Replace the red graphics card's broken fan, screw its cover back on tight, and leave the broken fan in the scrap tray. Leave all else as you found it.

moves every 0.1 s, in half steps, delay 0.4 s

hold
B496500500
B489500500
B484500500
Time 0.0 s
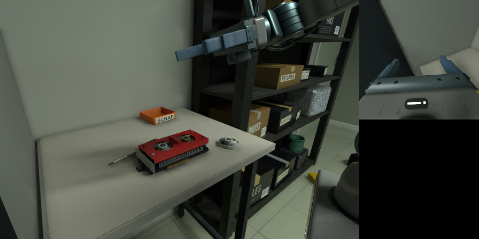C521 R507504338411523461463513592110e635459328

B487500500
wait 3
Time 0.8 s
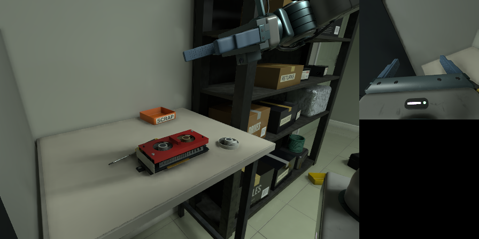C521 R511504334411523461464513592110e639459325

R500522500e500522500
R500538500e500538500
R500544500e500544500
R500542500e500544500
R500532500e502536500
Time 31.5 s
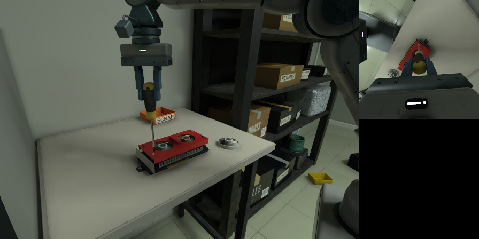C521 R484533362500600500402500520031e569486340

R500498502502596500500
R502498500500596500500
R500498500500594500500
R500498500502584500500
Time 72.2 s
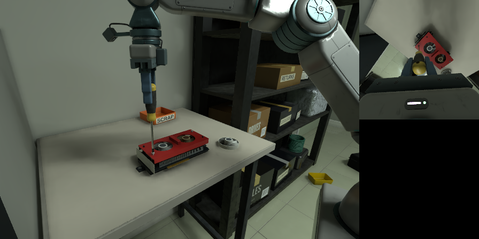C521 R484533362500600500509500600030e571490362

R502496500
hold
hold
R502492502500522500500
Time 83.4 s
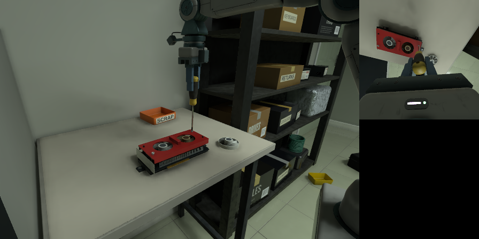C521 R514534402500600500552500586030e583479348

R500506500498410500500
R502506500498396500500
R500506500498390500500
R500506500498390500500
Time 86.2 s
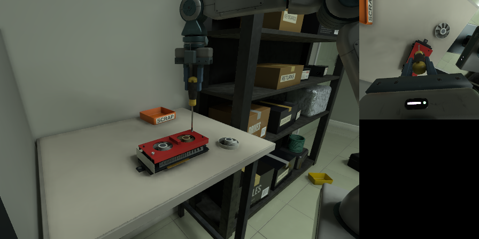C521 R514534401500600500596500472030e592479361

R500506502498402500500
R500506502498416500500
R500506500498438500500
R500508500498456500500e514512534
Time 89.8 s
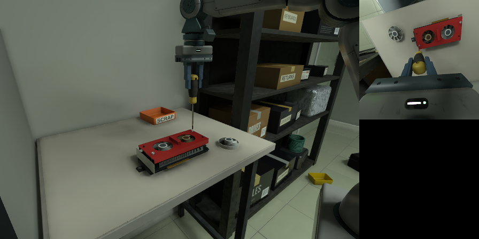C521 R514533402500600500408500462030e590479357

R500498500500612498500
R500498500500612498500
R500500500502612500500
R502500500502612500500
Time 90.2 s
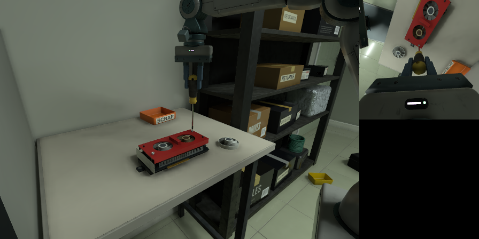C521 R514533402500600500409500540030e588478355

R500498500502612500500
R500498500502608498500
R500498500502580498500
R500498500500550500500
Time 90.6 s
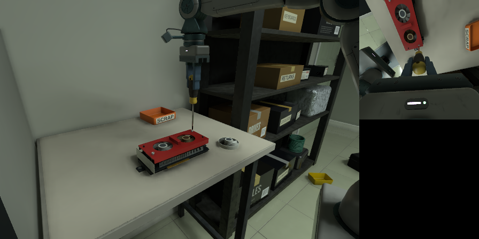C521 R514533402500600500466500594030e587479353

R500500500500534500500
R502500500500530500500
R500500500500528500500e488500483
R500498500500520500500
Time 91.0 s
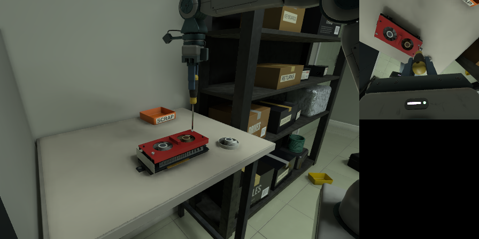C521 R514533402500600500531500595030e585479351

hold
hold
hold
R500500500
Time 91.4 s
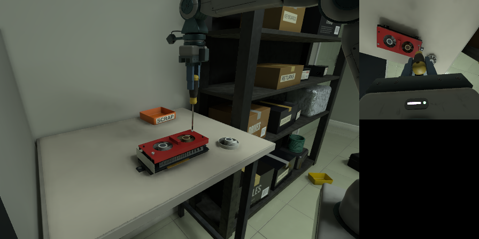C521 R514533402500600499551500586030e584479349

R498504502
R498510502
R500512500500498500500
R502508498500484500500
R502506500500468500500
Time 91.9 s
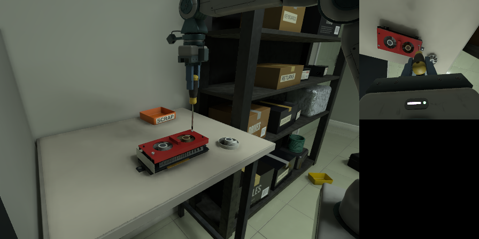C521 R514533402500600500552500585030e583479348

R500506500500448500500
R500506500500430500500
R500506500498410500500
R500506502498396500500
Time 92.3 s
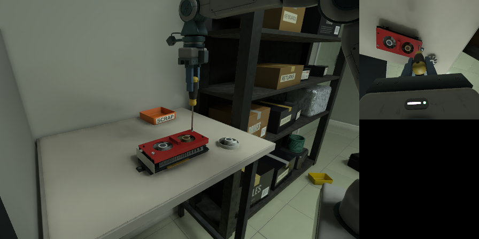C521 R514534402500600500548500588030e583479348

R500506500498390500500
R500506500500390500500
R500506500500388500500
R502506502498388500500
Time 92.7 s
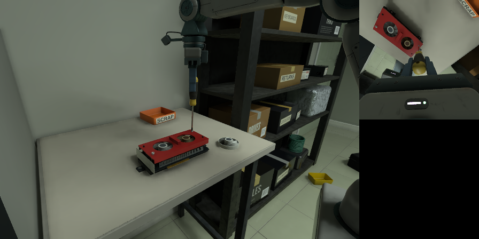C521 R514534402500600500503500600030e584479350

R502506502498388500500
R500506502500390500500
R500506500500388500500
R500506502500388500500
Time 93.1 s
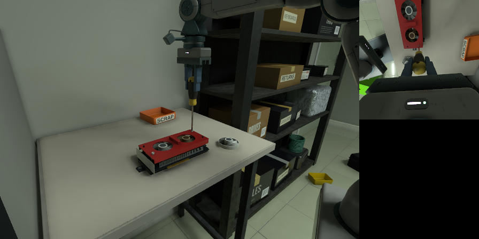C521 R514534402500600500431500573030e586478352

R500506502500388500500
R500506502500390500500
R500506502500388500500
R500506502500388500500
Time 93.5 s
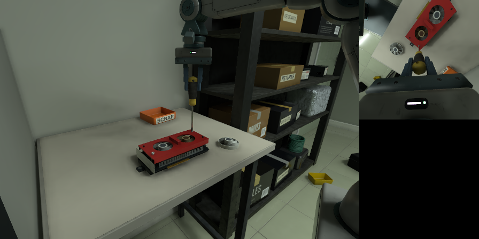C521 R514534401499600500400499502030e588478354

R500506502500388500500
R500506502500390502500
R500506502500390502500
R500506502500388502500
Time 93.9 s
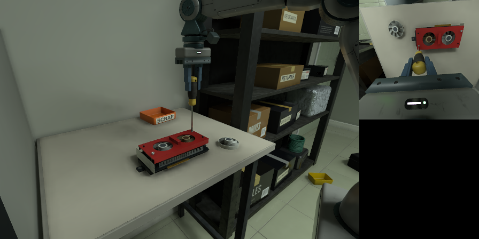C521 R514534401500600499429499430030e589478356

R500506502500388502500
R500506502500388502500
R500506502500388502500
R498506500500388502500
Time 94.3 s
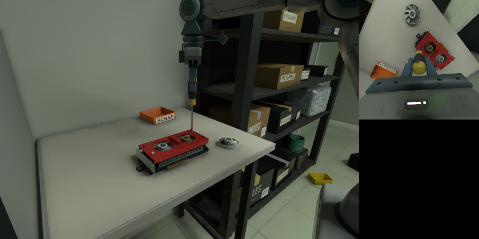C521 R514534402500600499499499400030e590479358

R498506502500388502500
R498506500500388502500
R500506500500390502500
R500506500500390502500
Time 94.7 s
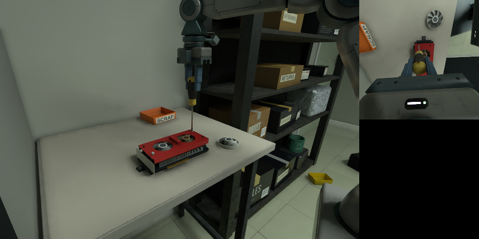C521 R514534402500600499571500430030e591479361

R500506502498388502500
R498506502498390500500
R500506500498402500500
R500506500500416500500
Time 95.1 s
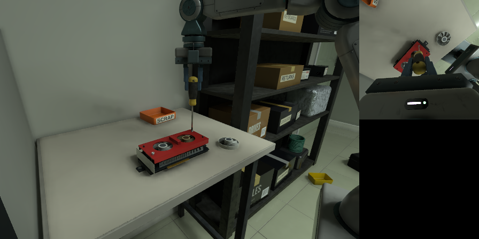C521 R514534402500600500600500501030e593479363

R502506500500438500500
R502508500498456500500e512512533
R502506502500472500500e517516542
hold
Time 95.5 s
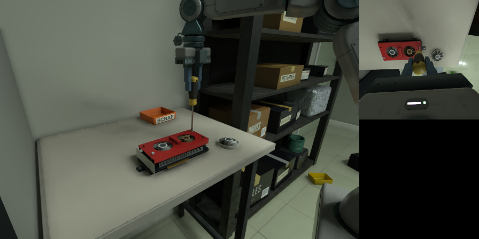C521 R514534402500600500572500569030e594480366

hold
hold
R500496500500502498500
R500488500500506498500
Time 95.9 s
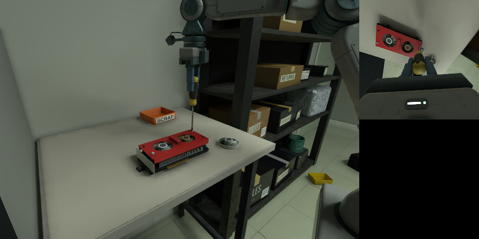C521 R514534402500600501544500590030e597482371

R500486500500516500500
R498490500500532500500
R498496500500552500500
R500498500502570498500
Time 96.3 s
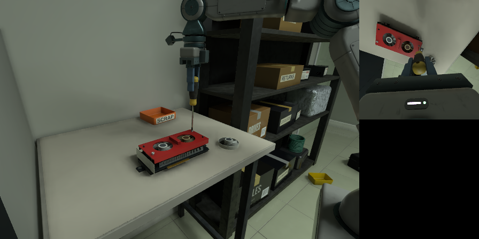C521 R514534402500600500544500590030e597482372

R502498500502590498500
R500498500502604500500
R500500500502610500500
R500498498502612500500
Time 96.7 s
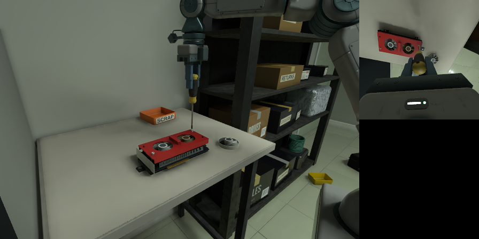C521 R514533402500600499563500578030e596482371

R500500500500612500500
R500500500500612498500
R502498500502612498500
R500498500502612498500
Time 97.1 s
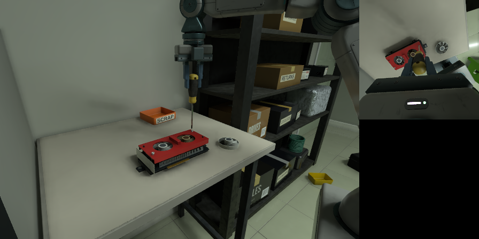C521 R514532402500600500598500518030e594481367

R500498500502612500500
R500500500500612500500
R500500500500612500500
R500500500502612498500
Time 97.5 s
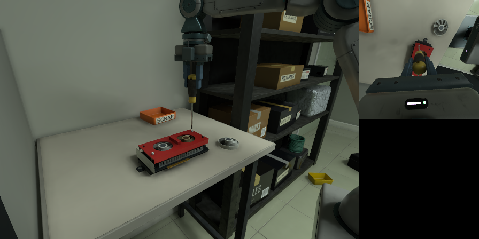C521 R514532402500600500581500441030e593480364

R500498500502612498500
R500498498502612500500
R502498500502612500500
R500500500500612500500
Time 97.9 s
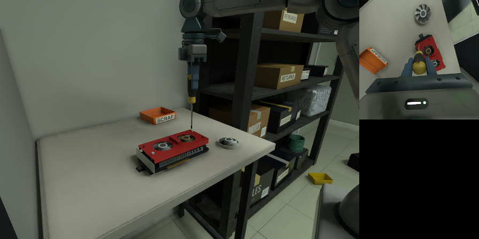C521 R514532402500600500513500401030e591479361

R500500502500612500500
R500498502502612500500
R500498500502612498500e497498494
R500498498502612498500
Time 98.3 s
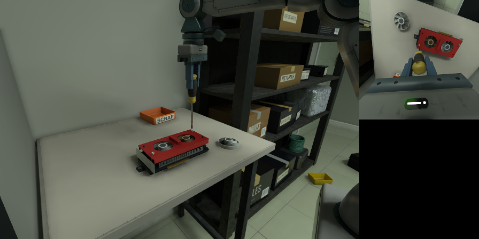C521 R514532402500600500438500422030e590479358

R502500500500612500500
R500500500500612500500
R500498500502612500500
R500498500502612498500
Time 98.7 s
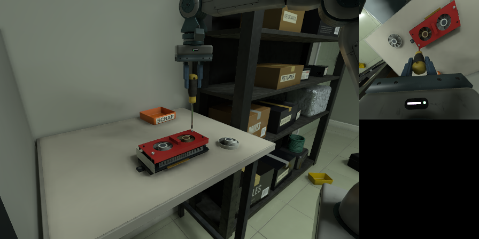C521 R514532402500600500400500491030e589479356

R500498498502612500500
R500500500502612500500
R500500500502612500500
R500498500502608498500
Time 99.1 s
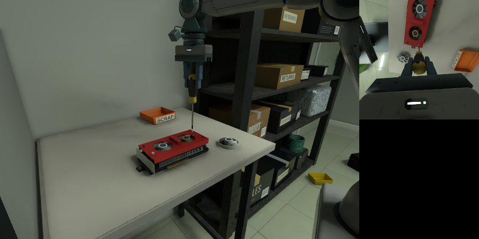C521 R514532402500600500425500566030e587478354

R500498500500580498500
R500498500500550500500
R502498500500534500500
R502498500502530500500
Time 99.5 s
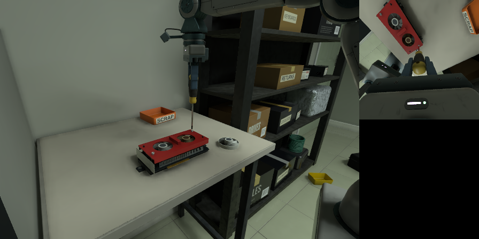C521 R514532402500600500496500600030e586478352

R500500502500528500500e488504483
R500500500500520500500
R500498498
hold
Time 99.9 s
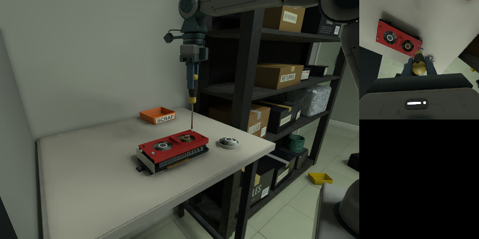C521 R514532402500600500537500593030e585479351

R502498502
hold
R500504500
R500508500
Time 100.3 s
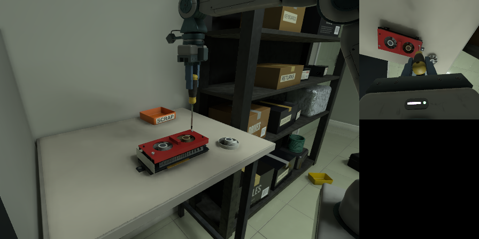C521 R514532402500600500552500585030e583479348

R500512500
R500512500500498500500
R502508500500486500500
R500508498500470500500
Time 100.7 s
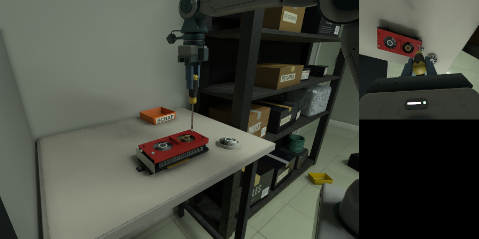C521 R514533402500600500552500585030e583479348

R500508500500450500500
R500508500498432500500
R500508500498412500500
R500508500498398500500
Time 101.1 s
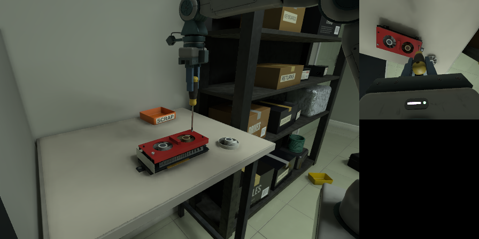C521 R514534402500600500546500589030e583479348

R500508500500390500500
R500508500498388500500
R500508500498388498500
R500508500498390498500
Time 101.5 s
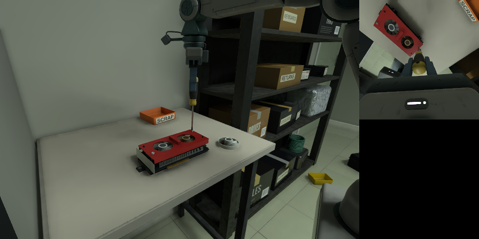C521 R514534402499600500495500600030e585479350

R502508500500390500500
R502508502498388500500
R500508502498388498500
R500508502500388498500
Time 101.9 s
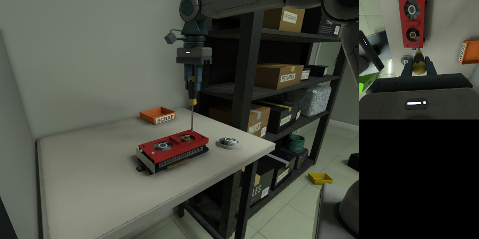C521 R514534401500600500426500567030e586478352

R500508502500388500500
R502508502500388500500
R500508502500390500500
R500508502500390500500
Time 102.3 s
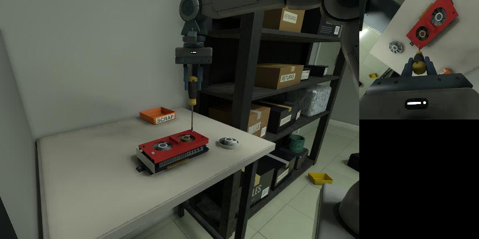C521 R514534401499600500400499504030e587478354

R500508502500388500500
R500508502500388500500
R500508502500388500500
R500508502500388500500
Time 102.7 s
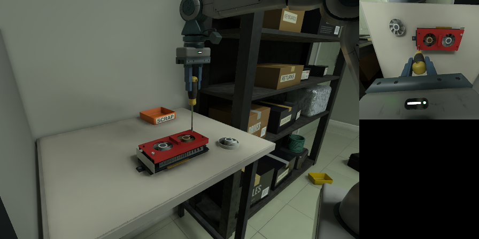C521 R514534401499600500434499425030e589478356

R500508502500388500500
R500508502500390502500
R498508502500390500500
R498508502500388500500
